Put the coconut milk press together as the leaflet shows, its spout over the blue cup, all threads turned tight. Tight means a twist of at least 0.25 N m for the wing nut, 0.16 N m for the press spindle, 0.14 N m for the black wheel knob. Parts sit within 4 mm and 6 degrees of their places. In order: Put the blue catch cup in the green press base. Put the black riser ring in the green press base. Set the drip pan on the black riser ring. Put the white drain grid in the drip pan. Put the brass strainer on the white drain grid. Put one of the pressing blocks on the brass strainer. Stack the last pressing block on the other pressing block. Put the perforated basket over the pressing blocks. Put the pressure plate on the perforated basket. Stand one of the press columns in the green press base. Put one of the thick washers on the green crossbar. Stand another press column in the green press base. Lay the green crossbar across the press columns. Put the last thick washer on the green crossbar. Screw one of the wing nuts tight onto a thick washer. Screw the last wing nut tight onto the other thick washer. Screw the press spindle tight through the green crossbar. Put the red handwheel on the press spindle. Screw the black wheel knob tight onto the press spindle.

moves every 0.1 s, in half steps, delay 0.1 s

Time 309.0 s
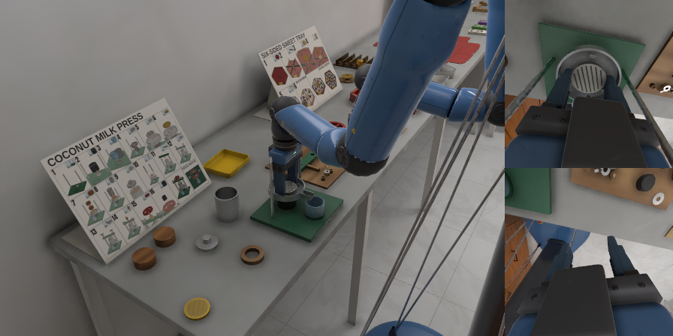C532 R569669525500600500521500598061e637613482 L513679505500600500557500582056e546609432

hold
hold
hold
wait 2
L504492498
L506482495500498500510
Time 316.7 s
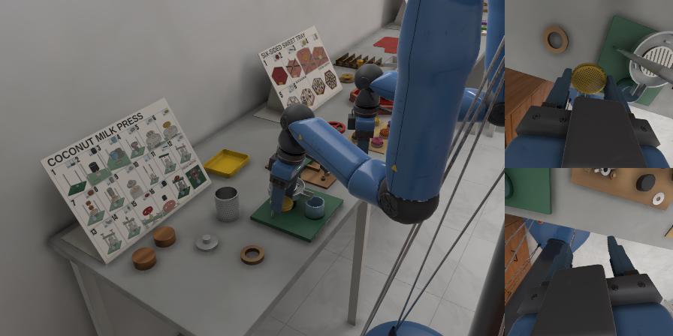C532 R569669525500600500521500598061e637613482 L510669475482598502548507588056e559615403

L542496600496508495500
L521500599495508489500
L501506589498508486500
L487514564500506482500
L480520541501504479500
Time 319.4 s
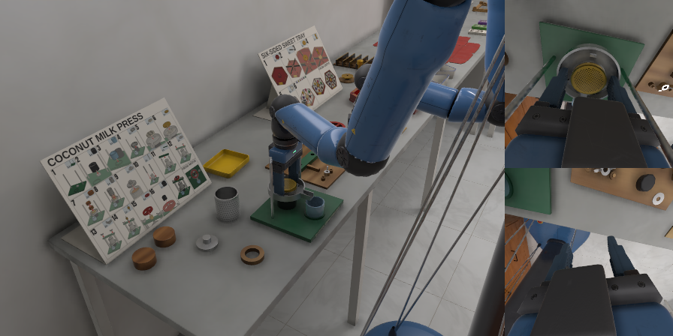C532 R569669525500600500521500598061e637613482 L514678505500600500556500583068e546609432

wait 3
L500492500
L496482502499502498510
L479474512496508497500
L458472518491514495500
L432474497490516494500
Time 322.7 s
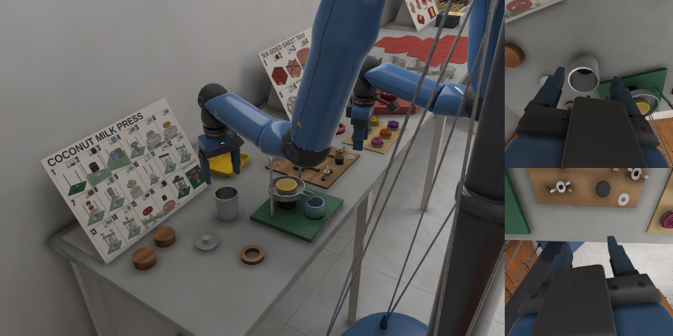C532 R572669543500600500541500591061e630613487 L469669508500600500588500547078e521611446

hold
hold
hold
hold
hold
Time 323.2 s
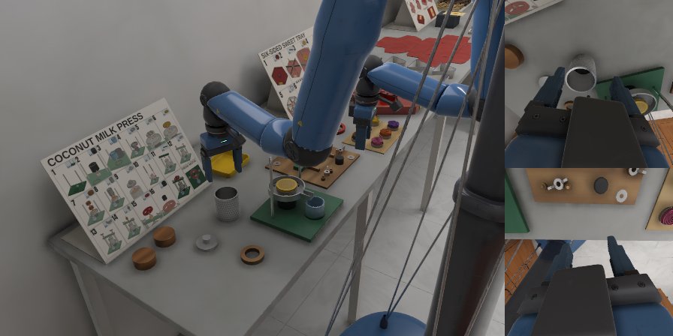C532 R573668542500600501541500591061e630613486 L470668507500600500588500547078e521611446

hold
hold
hold
L490500489
L474502479
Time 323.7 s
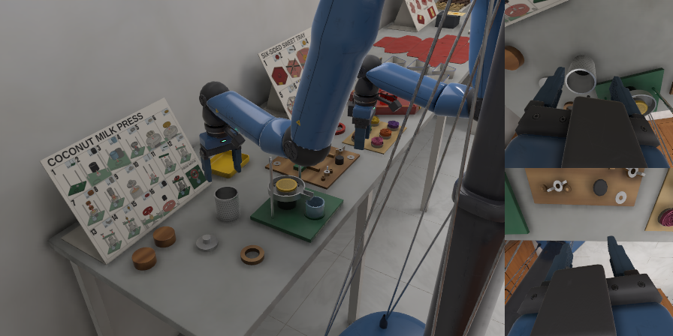C532 R573669543500600500541500591061e630613487 L470669508500600500588500547078e521611446

L454506465
L435510449499500498500
L423514437501500497500
L419518433
L419524433
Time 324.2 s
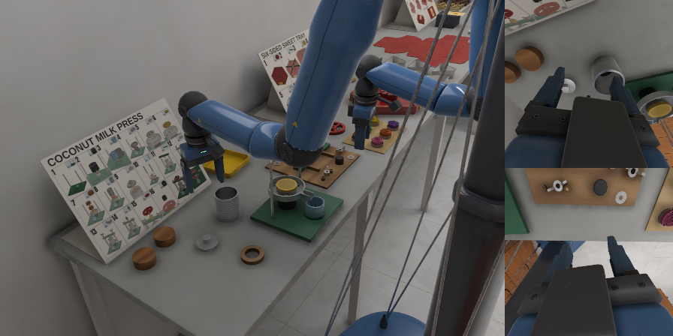C532 R573669543500600500541500591061e630613487 L456671497501600500588499547078e516611445

L421528434
L429532441499500503500
L437536448
L454536460
L468532471499500503500
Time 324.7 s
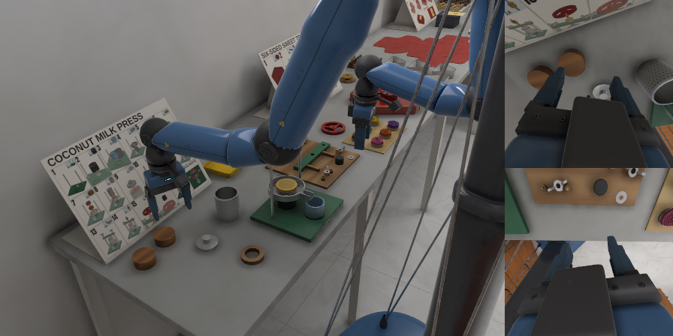C532 R573669543500600500541500591061e630613487 L436679480501600501588499547078e505607443

L481524483
L489514492
L496506497
hold
hold
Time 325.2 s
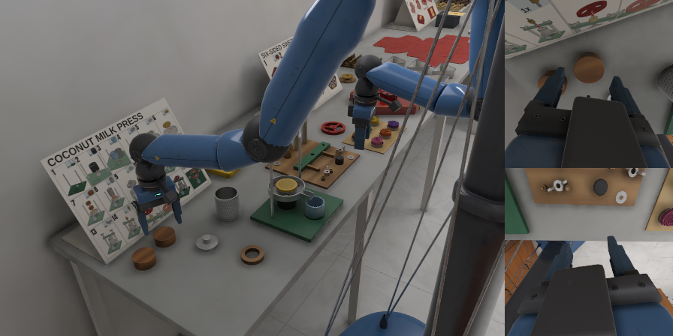C532 R573669543500600500541500591061e630613487 L430685475500600500589500547078e501606443

hold
L500512500
L498526501
L499538503
L501542502
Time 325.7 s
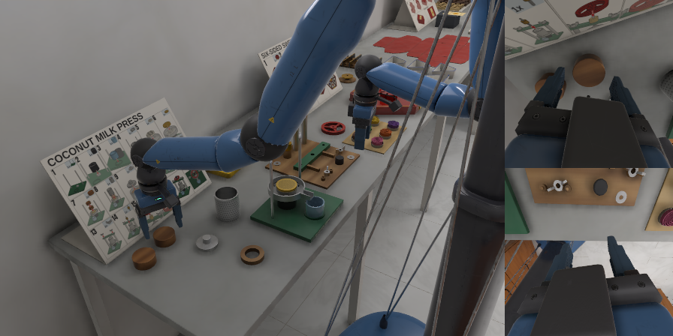C532 R573669543500600500541500591061e630613487 L430689475500600500588500547078e500605444

L500532500
L500518500
L500508500
L500502500
hold
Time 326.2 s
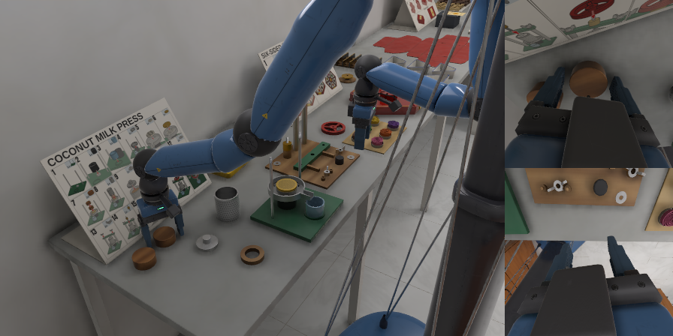C532 R573669543500600500541500591061e630613487 L430696475500600500588500547078e497603445

L500498500500500500467
hold
hold
hold
hold
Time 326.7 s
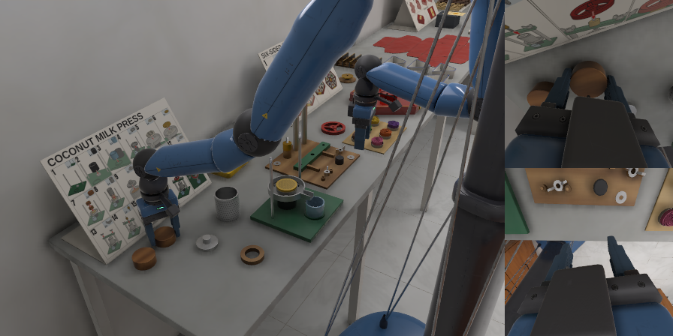C532 R573669543500600500541500591061e630613487 L430696475500600500588500547056e497603445

hold
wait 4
L500492500
L503480501
L513460505497500504500
L529444508495500504500
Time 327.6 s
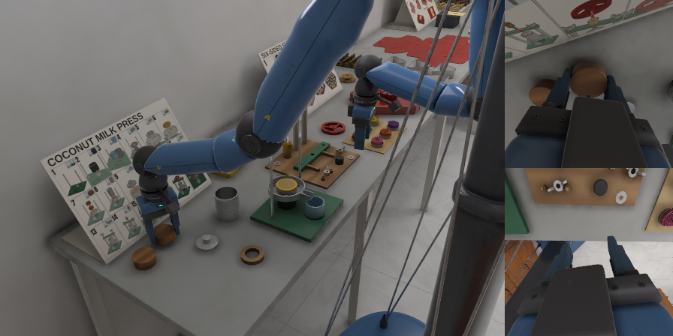C532 R573669543500600500541500591061e630613487 L431692475500600500588500547056e498604445

L552432515494500505500
L569426522492500506500
L583436524491500504500
L592448529491500504500
L596462533493500503500
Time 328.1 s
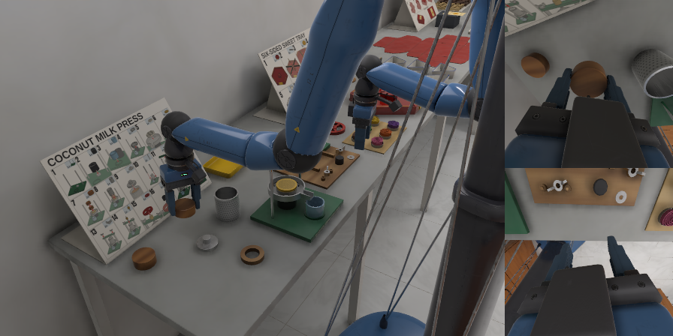C532 R573669543500600500541500591061e630613487 L448675481494600493588509546056e516611441

L600470536494500501500
L601480540496502497500
L601488544
L600496547500500496500
L601500549502498495500
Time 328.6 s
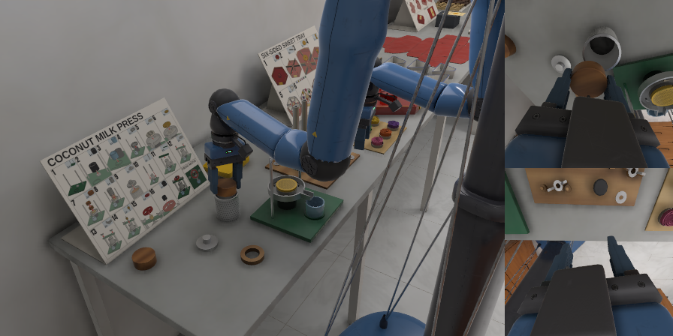C532 R573669543500600500541500591061e630613487 L475668492493599490589511545056e529614436

L603500548
L602500546505496496500
L598498537506494495500
L591498527508494494500
L575504517509492496500
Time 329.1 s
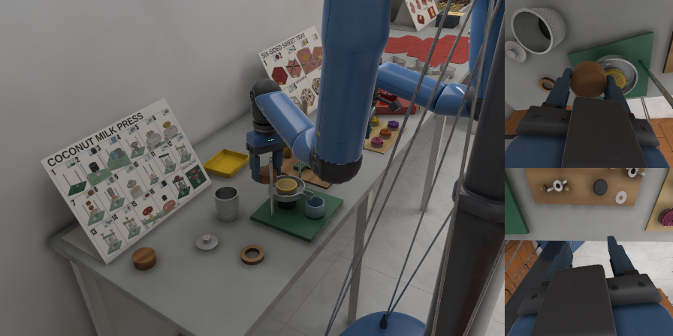C532 R573669543500600500541500591061e630613487 L502668504497600493587506549056e534614434

L556510506511490495500
L537512498509492496500
L520510495505496497500
L508510498504498498500
L503510501
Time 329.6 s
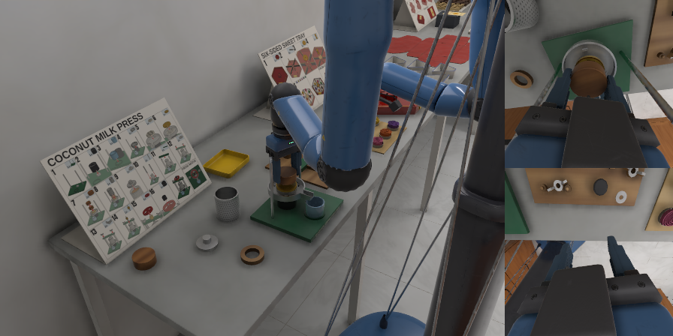C532 R573669543500600500541500591061e630613487 L514671504500600500584500554056e537615428

L500508500
L500504500
hold
hold
L500504500
L499510498
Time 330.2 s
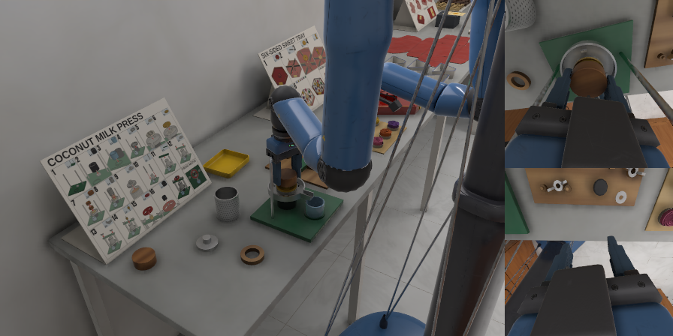C532 R573669543500600500541500591061e630613487 L514672505500600500584500555056e537615428

L499512498
L500510500
hold
hold
hold
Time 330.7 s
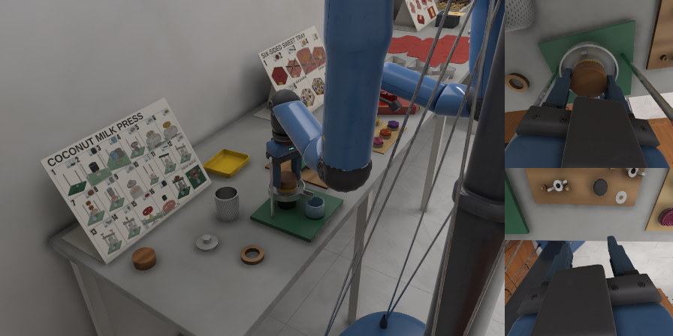C532 R573669543500600500541500591061e630613487 L513675505500600500584500555056e537615428

L500500500500500500512
hold
hold
hold
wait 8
L502492499
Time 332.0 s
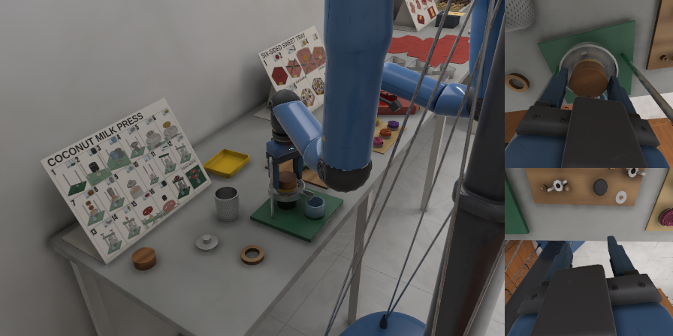C532 R573669543500600500541500591061e630613487 L513675505500600500584500555068e537615428

L500482500
L492466502498502501500
L480452501496506500510
L451456490495508498500
L421470478495506498500
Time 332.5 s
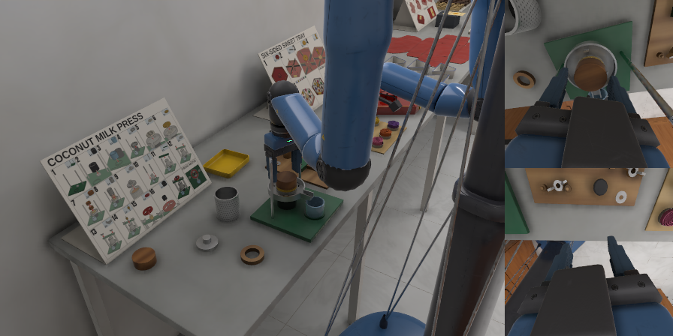C532 R573669543500600500541500591061e630613487 L512668505500600499585501553068e536615429

L409488464495504498500
L408504456
L409512450498498501500
L409516449
L410518448501498502500
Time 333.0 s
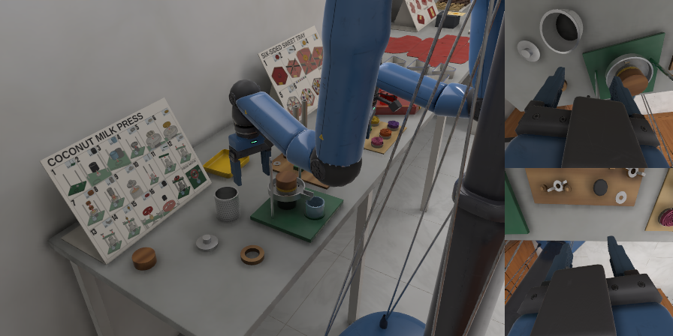C532 R573669543500600500541500591061e630613487 L488665495502600496586500550078e533615432

L410518448501496502500
L409520449
L409520449499496503500
L410520448501496502500
L410520448
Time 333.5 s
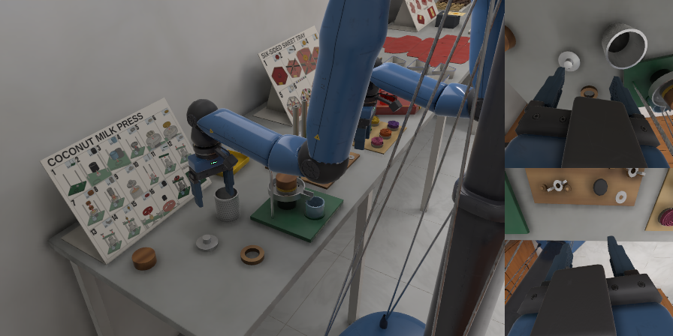C532 R573669543500600500541500591061e630613487 L463670480502600497585500553078e527614435

L410520448501496502500
L410520448
L411522450502496504500
L413524449502496504500
L422524453
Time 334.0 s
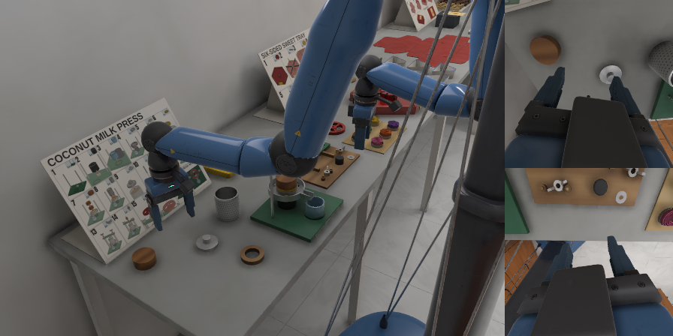C532 R573669543500600500541500591061e630613487 L439676466501600499583500556078e512611437

L432526460501498502500
L449528469501496502500
L465528479501498502500
L479522488
L490514494501500502500
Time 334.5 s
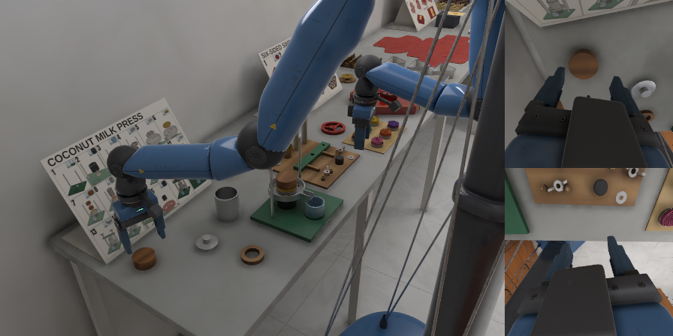C532 R573669543500600500541500591061e630613487 L423683456501600500582500558078e498605437

L496506497
hold
hold
L500512500
L500526500
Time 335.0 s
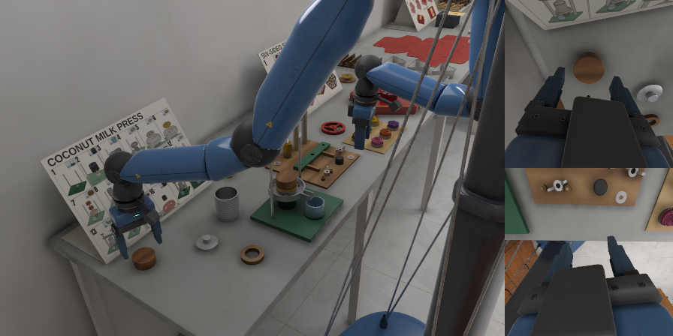C532 R573669543500600500541500591061e630613487 L421685455500600500582500558078e496604437

L500536500
L498540501
L500532500
L500520500
hold
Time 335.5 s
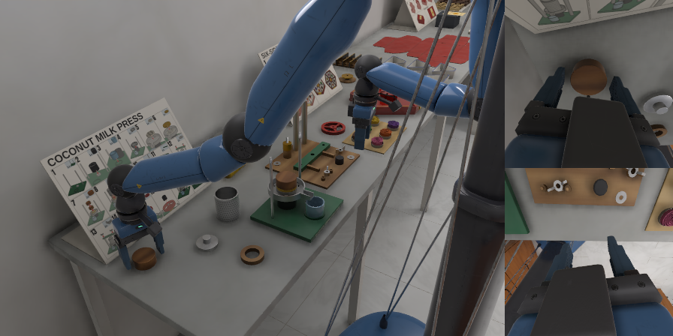C532 R573669543500600500541500591061e630613487 L421694455500600500582500558078e491602438

hold
L500500500500500500467
hold
hold
hold
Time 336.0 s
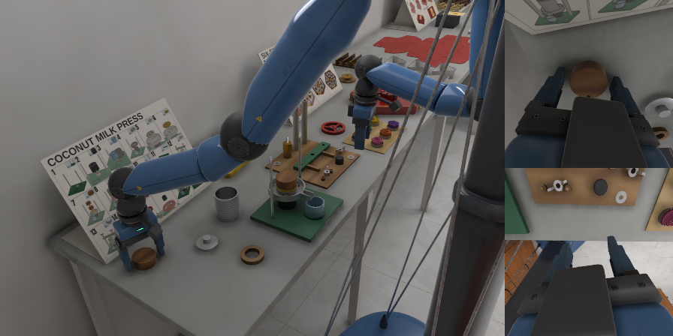C532 R573669543500600500541500591061e630613487 L421696455500600500582500558074e490601438

hold
hold
hold
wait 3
L500490500
L503480501
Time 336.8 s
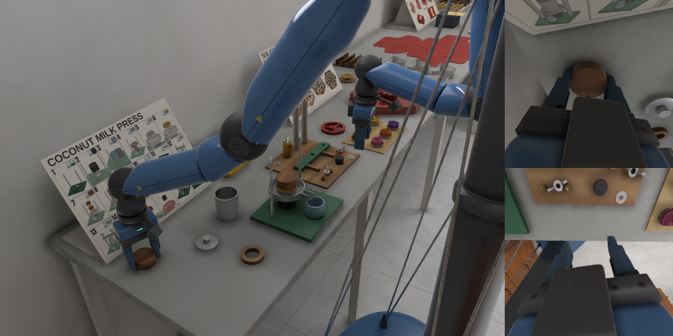C532 R573669543500600500541500591061e630613487 L421696455500600500582500558056e490601438

L512466507
L526450516
L543438528500498500500
L559434538
L573442545
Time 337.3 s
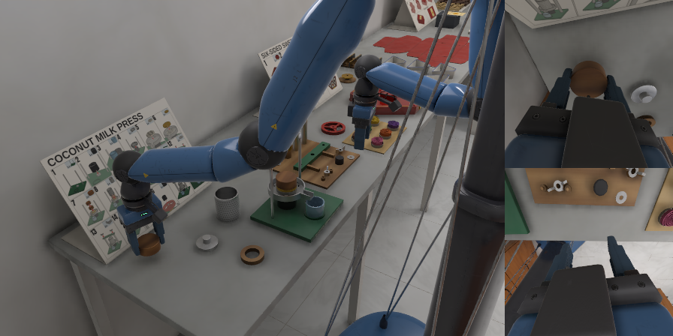C532 R573669543500600500541500591061e630613487 L426685459499600500581500558056e501607437

L580454550502500499500
L583468553
L586476554502500499500
L589480555
L591482554502500499500
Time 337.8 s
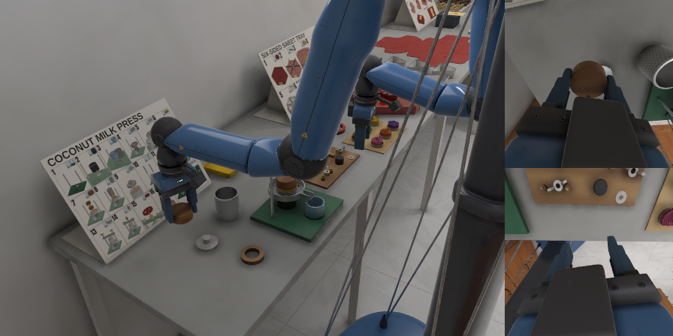C532 R573669543500600500541500591061e630613487 L448673473499600501581500558056e520613436

L591482554
L591482554
L589482555
L589482555502498499500
L591482554
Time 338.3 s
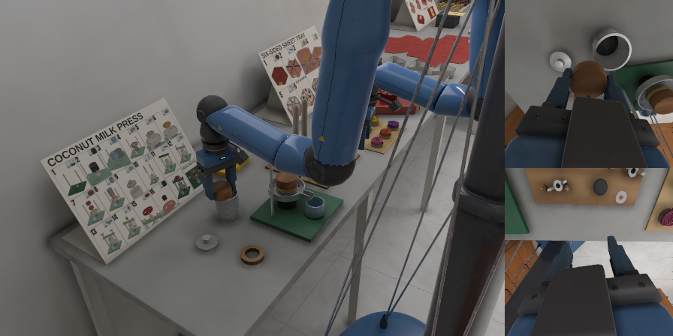C532 R573669543500600500541500591061e630613487 L472668488499600501581500558056e531614432

L591484551501498497500
L591484550499496498500
L591484545499496498500
L587488538499496498500
L579494526499494498500
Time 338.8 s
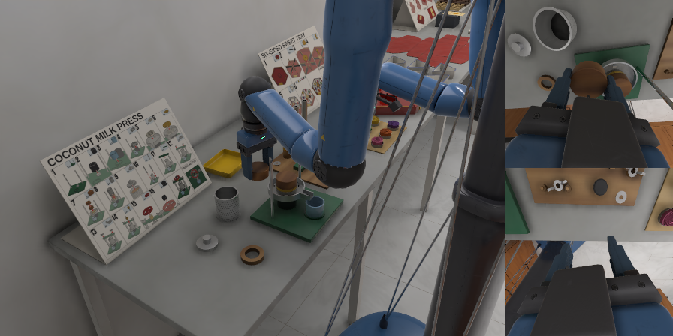C532 R573669543500600500541500591061e630613487 L497663501499600501580500561056e535615431

L566502513499494498500
L551508504499496498500
L531510500499496498500
L516510497500496500500
L507510497
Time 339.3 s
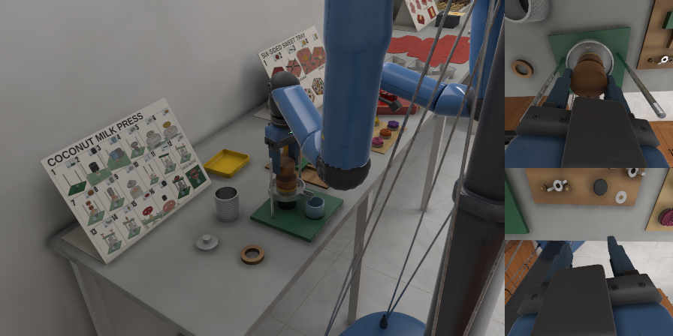C532 R573669543500600500541500591061e630613487 L513663505499600500577500564056e536615429

L502508499
L500506500
L500504500
L500502500
hold
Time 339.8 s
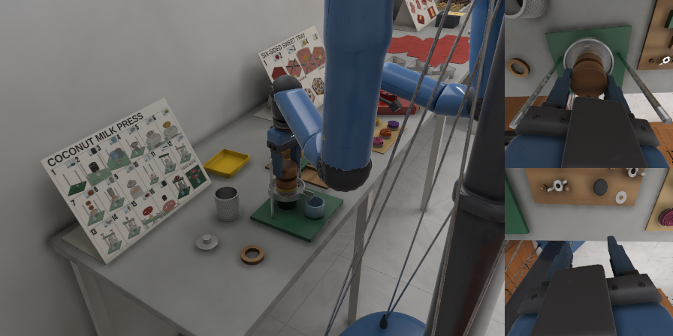C532 R573669543500600500541500591061e630613487 L514666505499600500576500565056e537615428

hold
L500506500
L498512501
L499512498
L500508500
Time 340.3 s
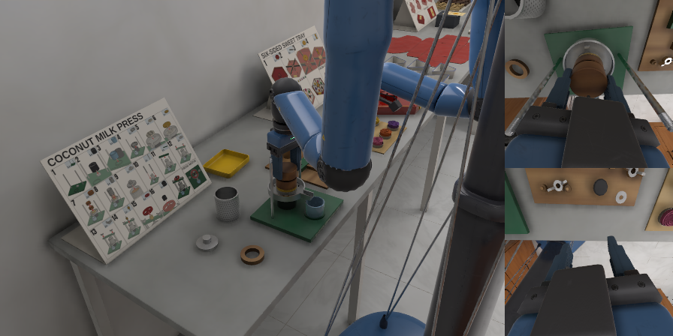C532 R573669543500600500541500591061e630613487 L514667505499600500576501565056e537615428

L500504500
hold
hold
L500500500500500500512
hold
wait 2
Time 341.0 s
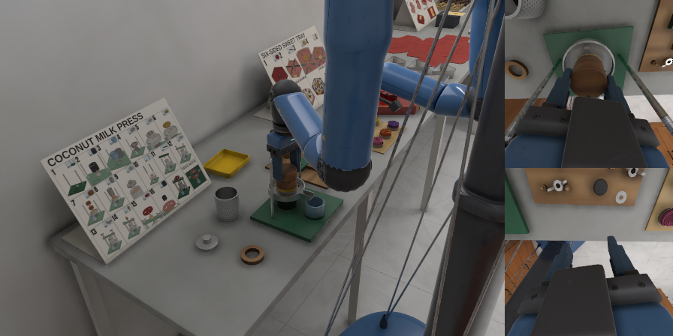C532 R573669543500600500541500591061e630613487 L514668505499600500576500565061e537615428

hold
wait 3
L500492500
L500484500
L495470503502502499500
L485458505503504496520
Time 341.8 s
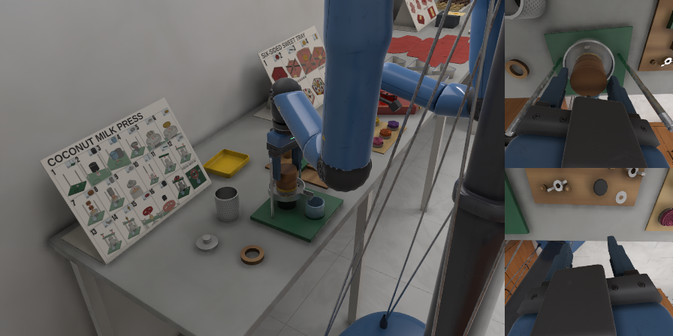C532 R573669543500600500541500591061e630613487 L514667505499600500576500565068e537615428

L458458505506508495500
L428466504506508495500
L411488496
L406510490500498500500
L407526483498494501500
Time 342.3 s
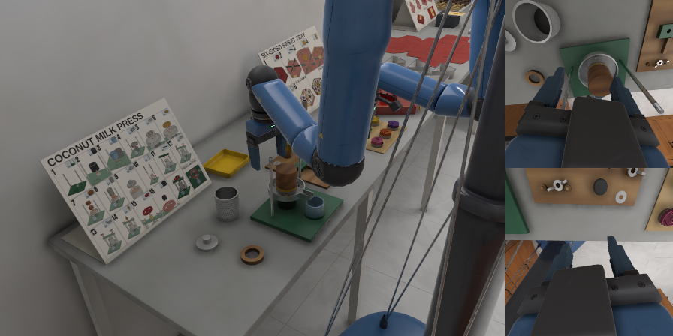C532 R573669543500600500541500591061e630613487 L499658505503600504579495561086e534615433

L413532480497492504500
L424536481495492504500
L435536485495492504500
L452534488497494504500
L466528490497496504500
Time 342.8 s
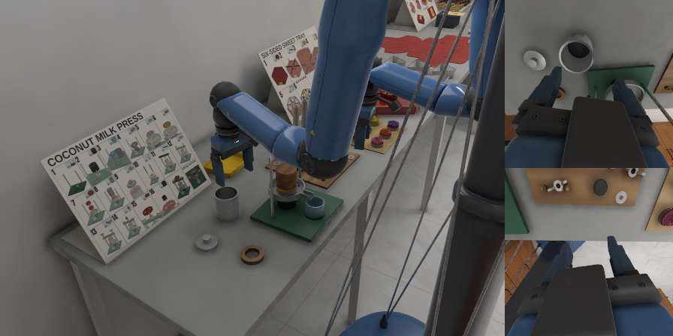C532 R573669543500600500541500591061e630613487 L477667500502600502575497566088e527614438

L480522494497496504500
L490514498
L497506499
hold
L500500500
